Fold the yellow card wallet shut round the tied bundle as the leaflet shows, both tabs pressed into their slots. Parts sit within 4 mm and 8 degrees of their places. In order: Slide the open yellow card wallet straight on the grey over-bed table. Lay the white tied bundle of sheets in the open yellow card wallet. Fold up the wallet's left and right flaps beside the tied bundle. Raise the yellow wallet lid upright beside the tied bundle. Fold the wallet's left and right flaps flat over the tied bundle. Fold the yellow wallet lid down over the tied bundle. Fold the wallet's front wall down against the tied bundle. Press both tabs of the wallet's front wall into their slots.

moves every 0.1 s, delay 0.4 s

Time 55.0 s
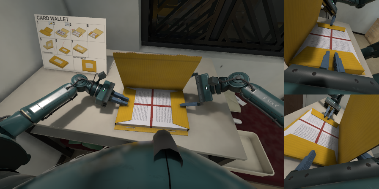C550 R542606341416549522483438576109e616575260 L484613333590542485483501401015e395586279 E509549

L512504501500500503500
L507506501500500503500
L501509501
L495508501
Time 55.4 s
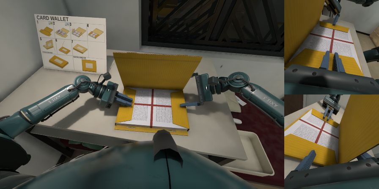C550 R542606341415549521483438577108e616575260 L490613332588547492491500400015e394585278 E509549

L492508501
L489508502
L486508502
hold
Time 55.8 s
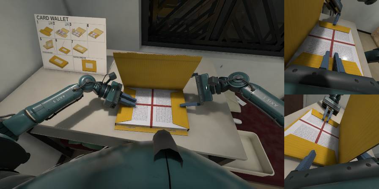C550 R542606341415549521483439577108e616575260 L493614332587549492491500400015e396586280 E509549

hold
hold
hold
hold
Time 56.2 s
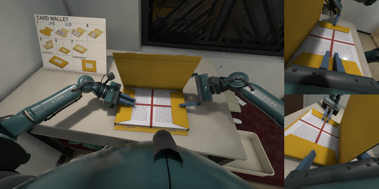C550 R542606341415549521483439577108e616575260 L491614332587548492491501400015e395585279 E509549

L492509502
L490510502
L489510502
L489510502
